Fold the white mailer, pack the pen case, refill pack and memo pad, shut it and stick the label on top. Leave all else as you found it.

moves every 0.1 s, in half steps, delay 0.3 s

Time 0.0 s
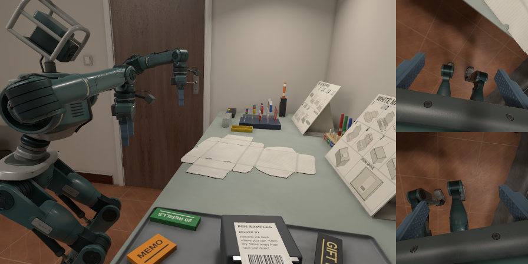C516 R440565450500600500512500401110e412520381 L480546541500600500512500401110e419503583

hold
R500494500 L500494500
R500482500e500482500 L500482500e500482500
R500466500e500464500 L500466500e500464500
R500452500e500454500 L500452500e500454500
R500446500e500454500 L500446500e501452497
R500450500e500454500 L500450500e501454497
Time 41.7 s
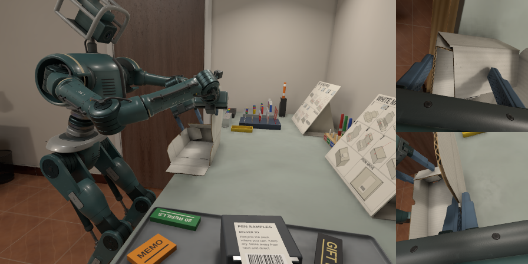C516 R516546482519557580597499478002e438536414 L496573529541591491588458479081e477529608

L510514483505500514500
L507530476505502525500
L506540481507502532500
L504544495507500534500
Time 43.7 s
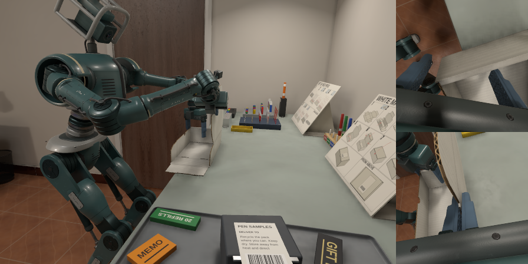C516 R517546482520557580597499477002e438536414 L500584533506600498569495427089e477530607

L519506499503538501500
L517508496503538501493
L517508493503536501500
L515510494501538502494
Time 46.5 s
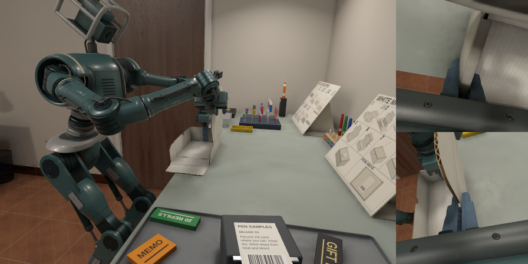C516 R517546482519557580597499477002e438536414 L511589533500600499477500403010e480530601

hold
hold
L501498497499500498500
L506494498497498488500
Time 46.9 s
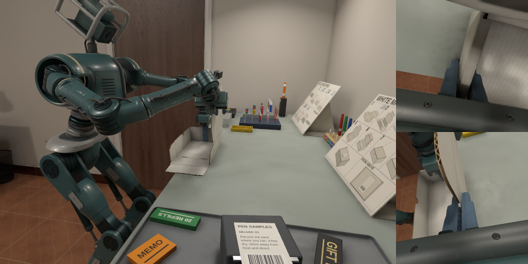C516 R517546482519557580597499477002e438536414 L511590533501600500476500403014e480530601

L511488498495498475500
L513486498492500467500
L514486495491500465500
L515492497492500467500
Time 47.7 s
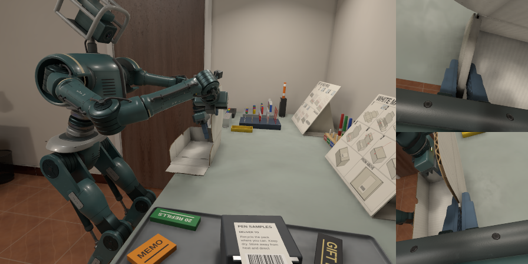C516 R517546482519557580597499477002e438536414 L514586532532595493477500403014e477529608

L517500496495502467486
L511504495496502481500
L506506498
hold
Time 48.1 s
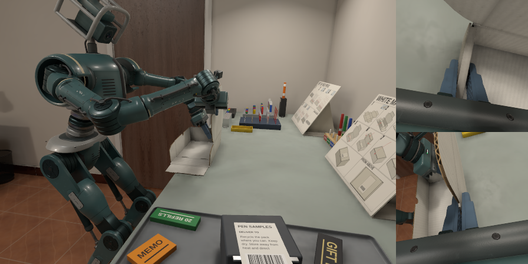C516 R517546482519557580597499477002e438536414 L518586531554583489477502403014e475532610

L501510497
L501520497
L501534497
L501546497
L501556497501500502508
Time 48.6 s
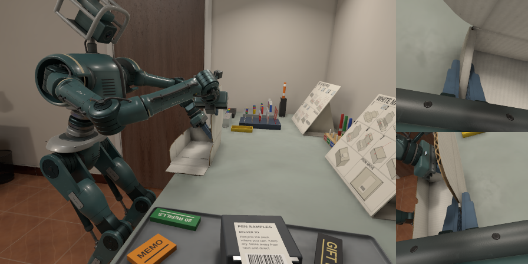C516 R516546482519557580597499477002e438536414 L519586531559580488477502403009e475532611

L499552498
L499544498503500501510
L501540497502500499506
hold
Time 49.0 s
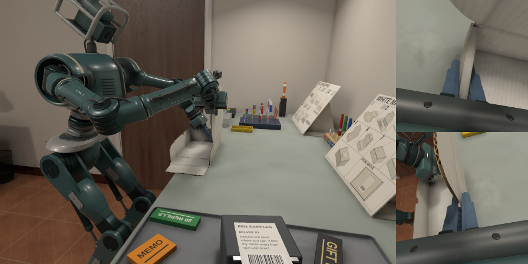C516 R516546482520557580597498477002e438536414 L519588531559580488477502403010e474534610

hold
hold
hold
L504532499
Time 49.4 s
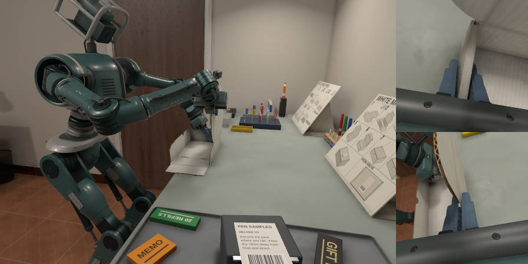C516 R516546482520557580597498477002e438536414 L519589531557581487476501403016e474533610

L504514499e501504494
R503512498499500503510 L504494499503498493484e503492498
L504490499
R501508497499500503521 L503494498
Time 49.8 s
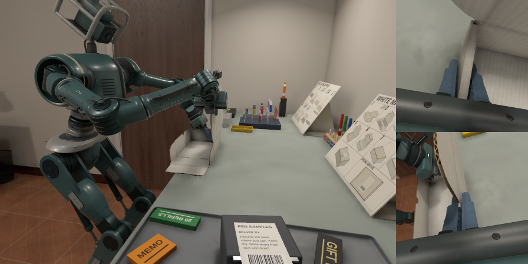C516 R516546482519557580597499477002e438536414 L519589531556582487476501403016e475533610

R500494500500500500500
R499490496500500500505
R492474464
R484456431
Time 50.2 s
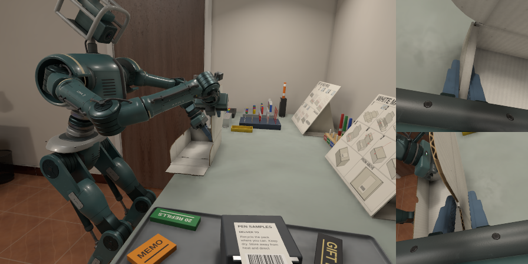C516 R516547482519558579597500477024e438536414 L519587530558580488477502403009e475532610

R481456419502504503500
R484470424502508511500
R489492435504514519500
R493510444506520527496
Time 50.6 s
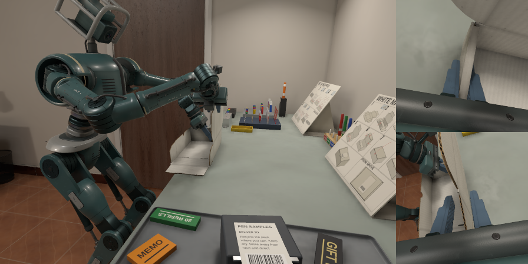C516 R514540470519558580597501476025e435533409 L519587530559580488477503403009e475532610

R494520448508522529500
R495520447508522529500e484494484
R495518447508520529500
R496518452508520529496
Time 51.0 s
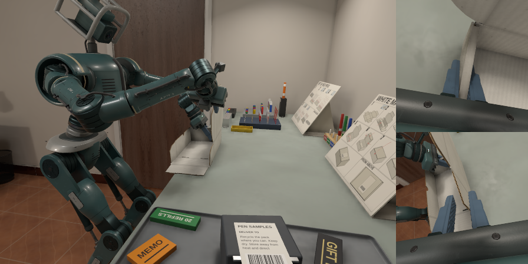C516 R512540457519558579592519464021e431532406 L519587530559580488477502403009e475532610

R500528471506522530500
R502536489506522530500
R504540499508522529500
R504540502508520529495
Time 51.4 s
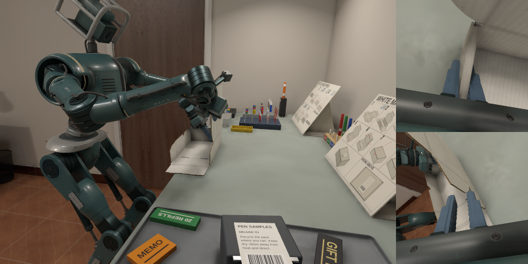C516 R511544448519558579579540453017e428532404 L519587530559580488477502403009e475532610

R504540502508522529500
R503540501506522530497
R504538499506522530500
R504538499508522529500
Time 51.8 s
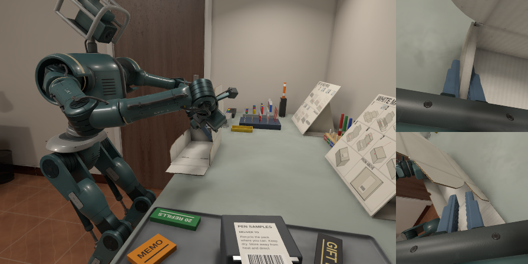C516 R512553448519557580559558444012e428535404 L519587530559580488477502403009e475532610

R503540501506520527500
R503540501506520527500
R506538501508522529500
R506538501508522529497e502504503
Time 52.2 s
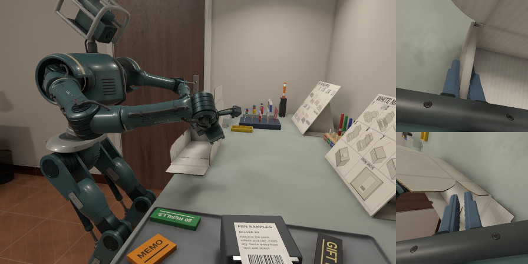C516 R513560448519558580539570440009e428537405 L519587530559580488477502403009e475532610

R504538499508522529500
R504538499506522530492
R503540501506520530500
R503536501506520527500
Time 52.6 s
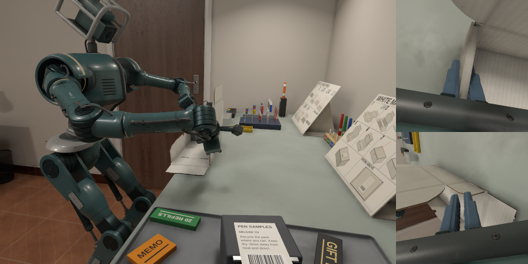C516 R514569448519557580510580440002e428539406 L519587530559580488477502403009e475532610

R503522501504512517500
hold
hold
R499500498
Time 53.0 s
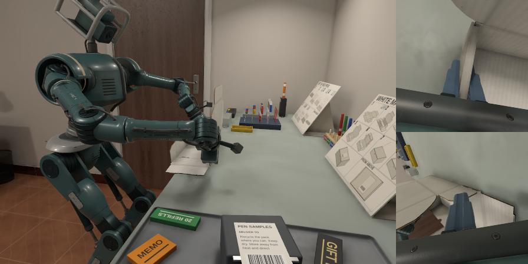C516 R515576448519558580487582444000e429541408 L519587530559580488477502403009e475532610

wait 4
R497500499
hold
R500500500
hold
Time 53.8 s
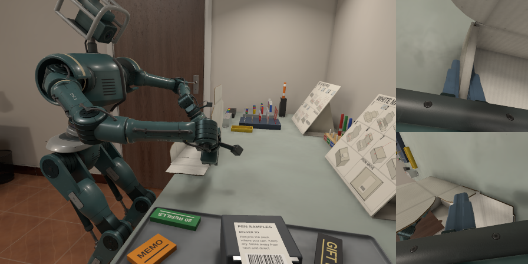C516 R515576448519558579487582444000e429541408 L519587530559580488477502403009e475532610

R508506519500502500500
R519516550
R515522565499502498500
R497518556499504498500
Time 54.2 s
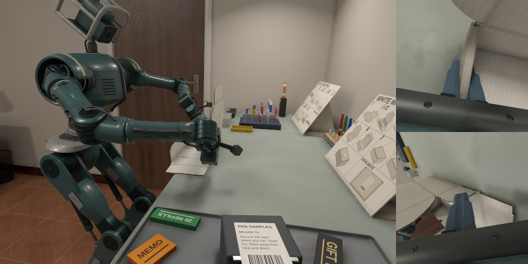C516 R515577449519558579487582444000e429541408 L519587530559580488477502403009e475532610

R473512535497510495500
R456506521492516488500e433504449
R451502517489524483500
R456500521486528483500
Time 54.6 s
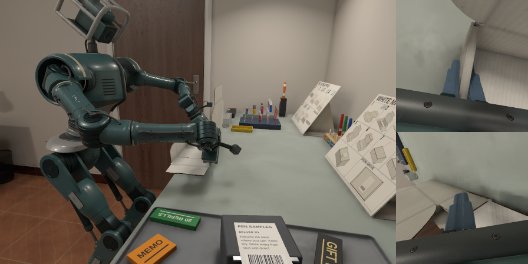C516 R515581461523559578486581443000e427545408 L519587530559580488477502403009e475532610

R464500529484528484500
R474500532481528486500
R479500536479528490500
R484498540477528494500
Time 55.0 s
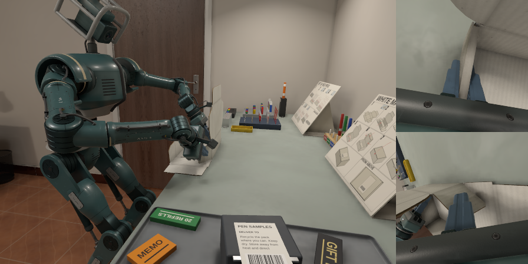C516 R506581465544562565484577438000e413543398 L519587530559580487476502403009e475532610

R492498544474526501500
R503498547473526504500
R516498548474528508500
R525500544475528513500
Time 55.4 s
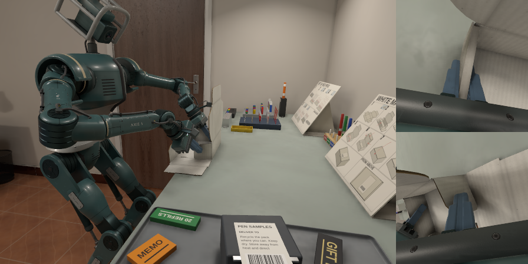C516 R502581473558569543474566429000e415541398 L519587530559580487476502403009e475532610

R536500538474526515500
R544500533476526519500
R537498523483520514500
R520498511493510507500
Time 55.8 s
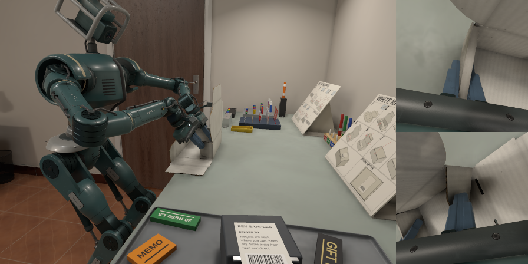C516 R507581483558580517454548425000e433542411 L519587531559580488477502403009e475532610

R498482504
R479448505e504472492
R463436503497492502500
R450454498491482508500
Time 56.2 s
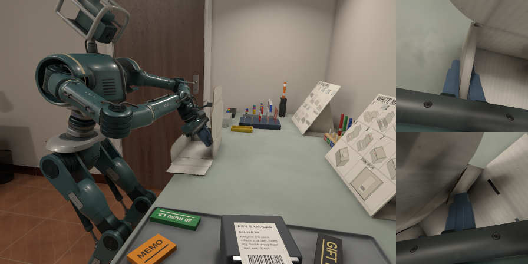C516 R511579486553585505444539427000e441540420 L519587530559580488477502403009e475532610

R446482491489474515500
R444490490487470516500
R443494488485468517500
R440496487485466517500
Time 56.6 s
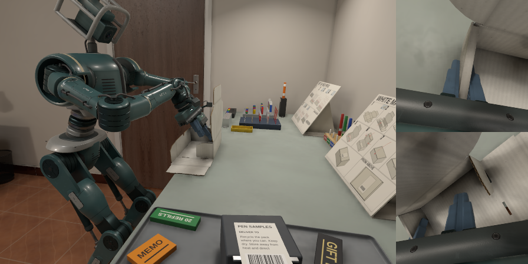C516 R501570486548588507452532419000e440534416 L519587530559580488477502403009e475532610

R438496484485470517500
R433498480484474519500
R420502472482482520500
R405508463480492521500e481484476
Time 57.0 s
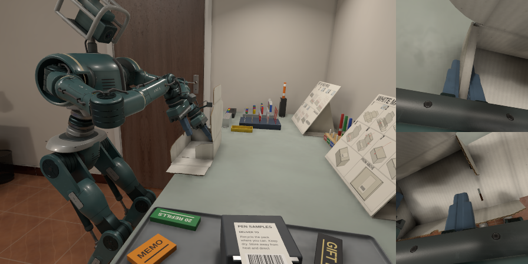C516 R489568483535593507469518407000e438531412 L519587530559580488477502403009e475532610

R419526463484498516500
R456554472490500510500
R496564476
R528546474
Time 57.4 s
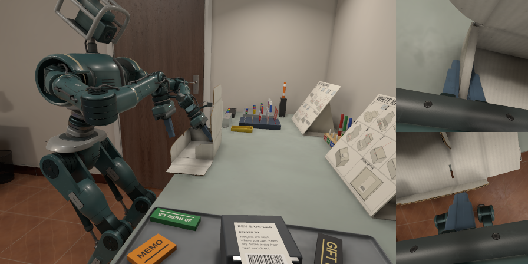C516 R471571476523597497477502403000e433529407 L519587531559580488477502403009e475532610

R552522477499500503500
R568506490501500504500
R571496512
R566496532501500502500
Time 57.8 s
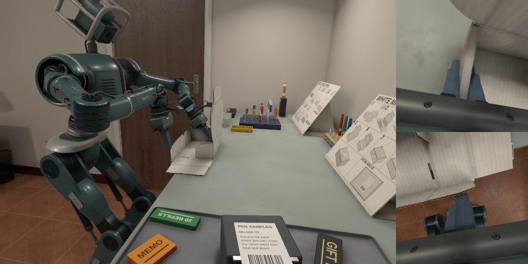C516 R475581470520598495477499403000e431533406 L519587531559580488477503403009e475532610

R552496552503500508500
R535498566504502517500e554492565
R511500573505500521500
R488502574506500520500
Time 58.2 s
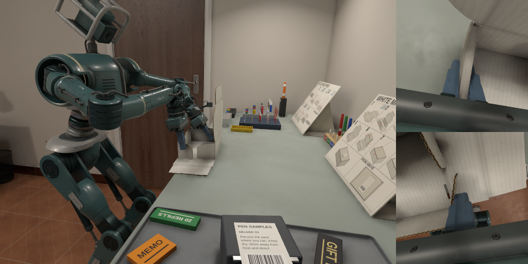C516 R488580476515599496477500403000e440533415 L519587531559580489478503402009e475532610

R479502558506500515500
R488500528
R499480503503500498500
R507446493510500490500
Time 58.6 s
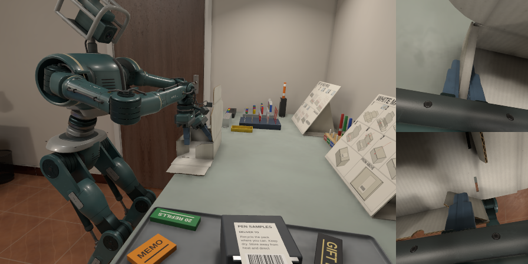C516 R488580491501600500476500403000e448533427 L519587530559580488477502403009e475532610

R498436479519502485500
R477460460524502481500
R457488444527502479500
R446502435530504477500
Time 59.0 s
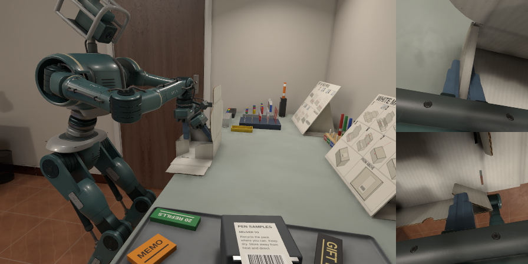C516 R488571490507600507476508403000e446530422 L519587531559580488477502403009e475532610

R442506433530504477500
R443510430530504477500
R454526430523506477500
R471554425509510474500
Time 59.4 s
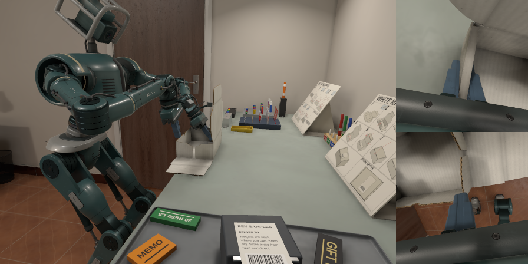C516 R477570476524593527477533408000e423535401 L519587530559580488477502403009e475532610

R484574424501514473500
R487582421498516472500
R490578429498514472500
R498576443497512475500
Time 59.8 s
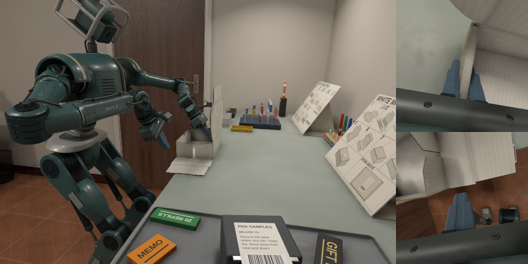C516 R471580461543584534479546414000e394535389 L519587530559580488477502403009e475532610

R516574467498508482500
R537570497e528542512
R538552513
R521526510
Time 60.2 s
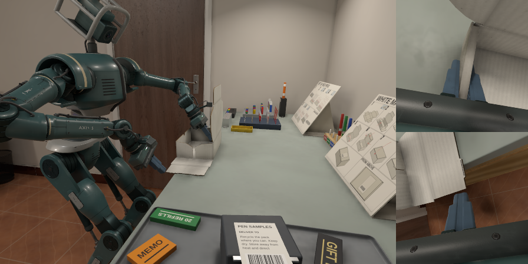C516 R471597449559575528479548415000e382535388 L519587530559580488477503403009e475532610

hold
R500498500
hold
hold
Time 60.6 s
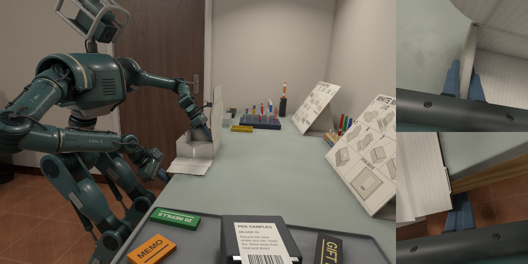C516 R476604451560575528479548415000e387541390 L519587530559580488477503403009e475532610

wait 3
R502464492501498502500
R503428486
R504410492502498503500
R508414504503496505500
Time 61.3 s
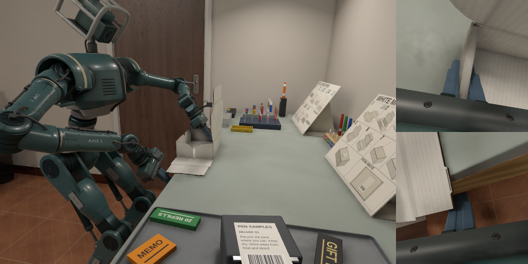C516 R476603451560575528479548415000e386539389 L519587530559580488477502403009e475532610

R513414515503496505500
R519418524503496508516 L500500500502504499500
R522430529497496509500
R528446530488496511533
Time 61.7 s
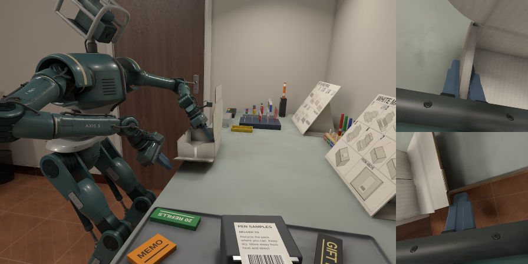C516 R477587449557576530480549415000e386533388 L519587530559580489478502402010e475532610

R531460532483496511500e585504517
R534466532481498511533
R536474536476498511500
R540478541474500511525
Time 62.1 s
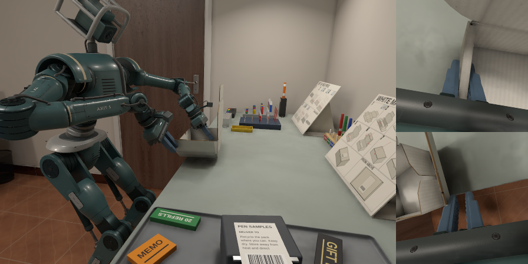C516 R481571456550582528479543412021e400533390 L519587531559580490479502402011e475532610

R542486544472500512500
R544490547470500516500
R539492546468502520500
R534494550470500520500
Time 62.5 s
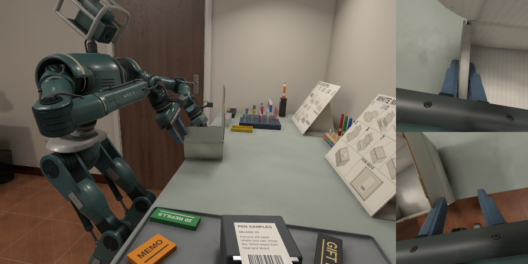C516 R488565463543589514478525406057e422532399 L520588532558581493481505402013e476532608

R526510555486500522500
R521528549497502521500
R515542543505502521500e533512548
R509550535505502521500e523514537
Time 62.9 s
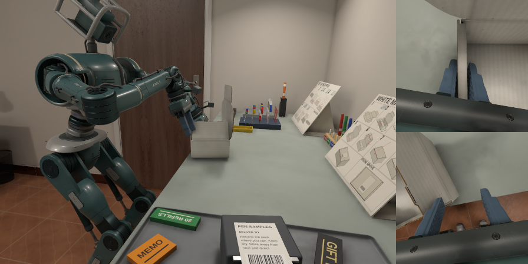C516 R495563473531595494478501402059e441527415 L520588532558581494482505402016e476532608

R506556520505502518500
R503560508505500518496
R501558497504500517500
R499560491503502515492
